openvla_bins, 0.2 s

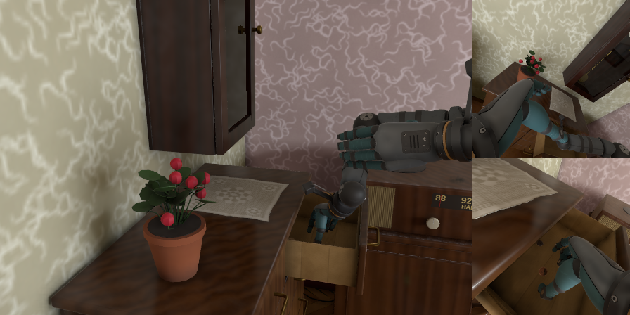R 212 224 1168, -30 90 32, 5 -32 95, 53, tips 15 1 122, 15 95 124, 6 44 74, -10 41 64, -22 40 58. L 251 -36 754, -7 0 100, 99 -8 7, 96, tips 15 12 123, 21 -106 124, 4 -106 125, -13 -107 122, -28 -104 102. Camera 649, -2 -95 -32

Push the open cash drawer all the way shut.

133 94 114 128 128 133 181 128 121 127 128 133 127 128 128 128 128 127 129 128 128 128 128 128 128 128 128 128 255 128 128 128 128 128 128 128 128 128 128 128 128 128 128 128
